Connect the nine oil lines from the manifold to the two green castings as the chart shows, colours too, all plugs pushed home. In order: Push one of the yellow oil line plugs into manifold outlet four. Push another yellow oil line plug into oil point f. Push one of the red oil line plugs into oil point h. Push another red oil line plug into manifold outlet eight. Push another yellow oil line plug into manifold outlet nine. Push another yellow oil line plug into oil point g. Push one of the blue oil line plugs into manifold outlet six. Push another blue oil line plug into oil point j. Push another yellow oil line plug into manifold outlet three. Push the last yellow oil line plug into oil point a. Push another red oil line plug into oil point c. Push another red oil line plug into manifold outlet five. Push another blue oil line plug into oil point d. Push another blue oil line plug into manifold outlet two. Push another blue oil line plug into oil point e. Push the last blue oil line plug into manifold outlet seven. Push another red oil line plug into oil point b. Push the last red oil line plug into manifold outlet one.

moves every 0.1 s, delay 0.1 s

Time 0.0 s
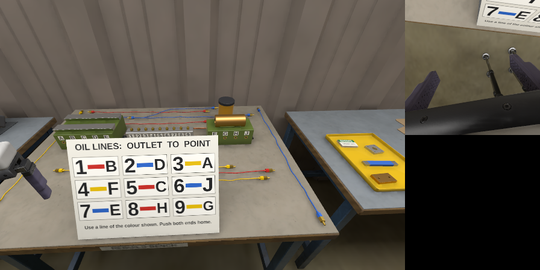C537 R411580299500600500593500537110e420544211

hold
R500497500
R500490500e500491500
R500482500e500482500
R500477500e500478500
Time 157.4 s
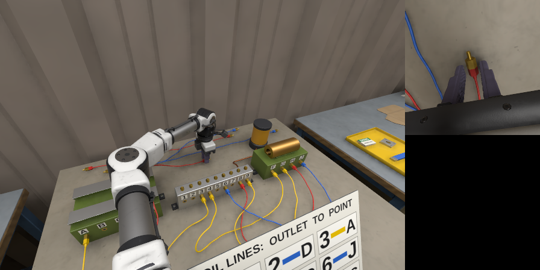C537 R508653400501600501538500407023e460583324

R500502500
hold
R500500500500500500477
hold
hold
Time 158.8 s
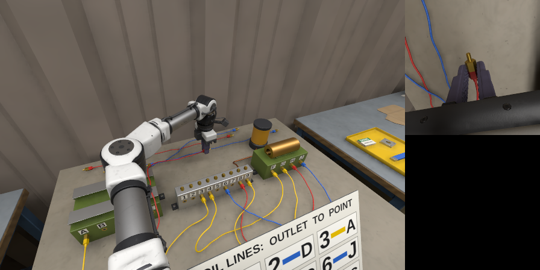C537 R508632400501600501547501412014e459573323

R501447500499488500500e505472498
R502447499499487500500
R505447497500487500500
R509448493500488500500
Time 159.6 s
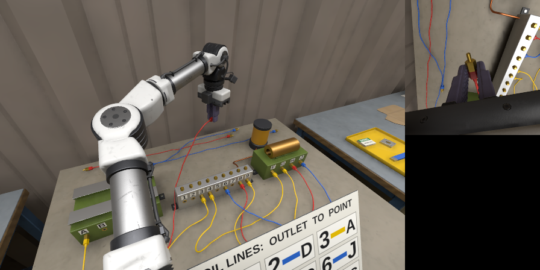C537 R518589394501600501576500435014e466550321

R537473475500488500500e513481498
R540480473500488500500
R542487471500488500500
R544492470499488500500
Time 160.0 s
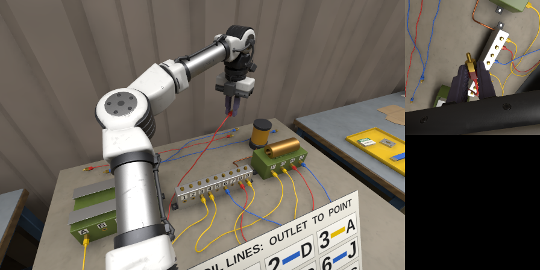C537 R535580382500600502586500450014e471543321

R544496470499488500500e516490500
R544499469500488500500e517490500
R543502468500488500500e518492501
R542504467500488499500e517496502
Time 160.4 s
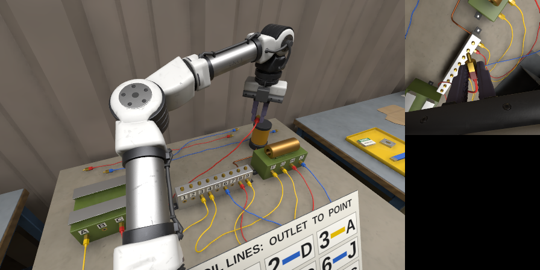C537 R554579368500600501594501466014e479539321

R538507465500488499500e514506506
R531511462499488499500e510508506
R516518464499489500500e499506503
R501522468500490500500e487504499
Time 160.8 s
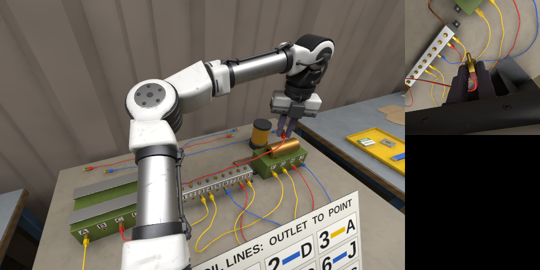C537 R566584352500600501599501483014e482541323

R482527475500489500500e472515500
R467530482499488499500e463524500
R459530488499488499500
R456529492499488500500
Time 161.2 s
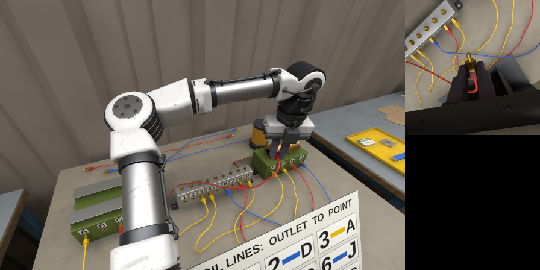C537 R555597344501600501600499501014e467549321

R456529493499488501500
R457531494499488500500e460512483
R458533495500488500500e462512481
R461536496500488500500e465514481
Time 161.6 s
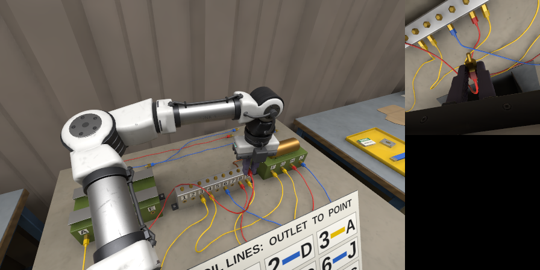C537 R536610341500600501598500519014e449555314

R467540497500488500500
R473544500500489500500
R481548503500491500500
R488550506500494500500e495522500
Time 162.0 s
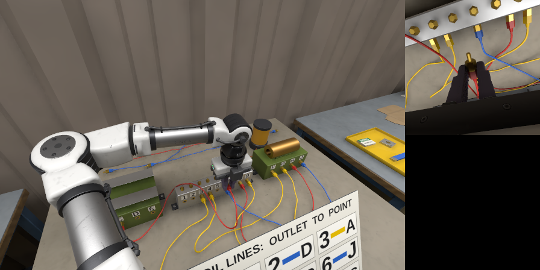C537 R524629341500600500594499535014e439564309

R493544508500497500500e500519503
R495534508e501517503
R497520505e502509502
R499508502e501504501
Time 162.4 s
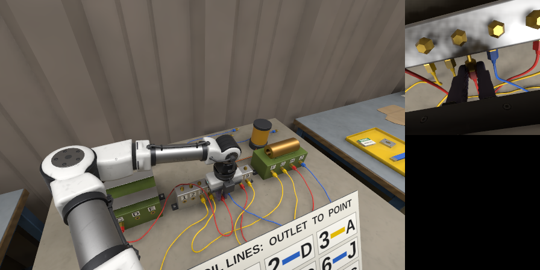C537 R522645344500600500593500537014e439570310

R499501501
hold
hold
hold
R500499503500500501500
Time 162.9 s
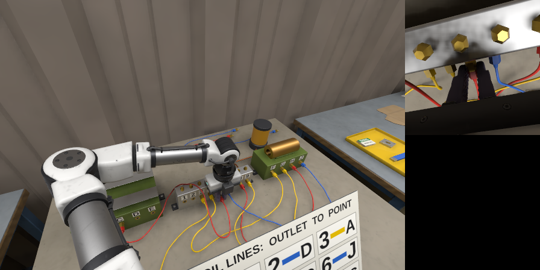C537 R521645345500600500593499537014e439571310

R500498505
R499498507
R498499508
R497500509501500500500
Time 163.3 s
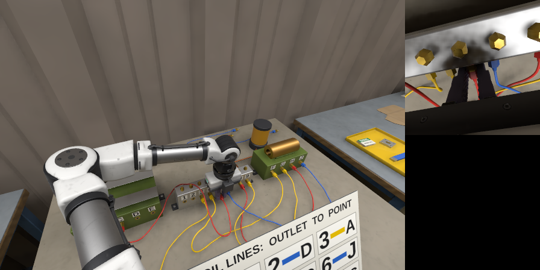C537 R521645347500600500593500537014e440571311

R496500510
R496500511
R496500512
R497500508
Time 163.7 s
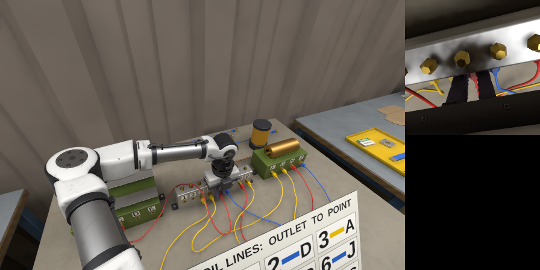C537 R520645349500600499593500537014e440572311

R498500505
R500500502
R501500498
hold
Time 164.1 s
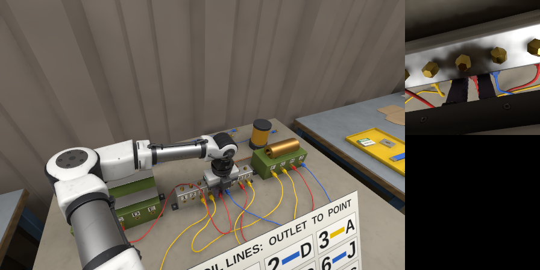C537 R520645349500600501593500537014e439572311

hold
R500499499499500500510
R500499500499500500508
hold
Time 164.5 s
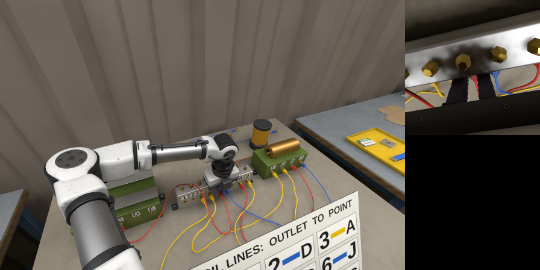C537 R520645349500600501593500537014e439572311

hold
hold
hold
hold
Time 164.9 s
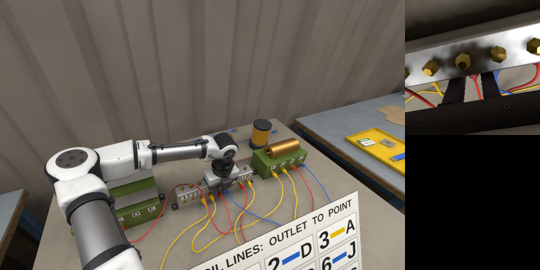C537 R520645349500600501593500537022e439572311

hold
R501488498e499489498
R501475497500499500500
R499465498501494500500
R496460500500488500500
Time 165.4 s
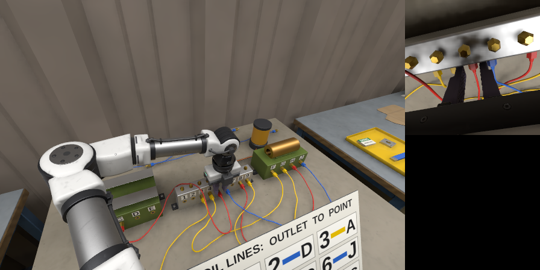C537 R520635348500600501591500541022e439566309

R491460506500483500500
R486465512500481500500e496479491
R478473516500482500500
R470481519499482500500
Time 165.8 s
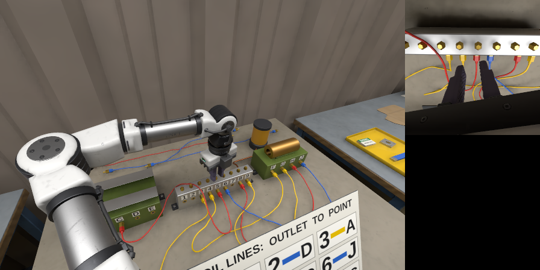C537 R514620352499600501578500563022e437558305

R466488521499481500500
R465491522500481500500
R465494522501481500500e492495489
R465496521500482500500e494495491
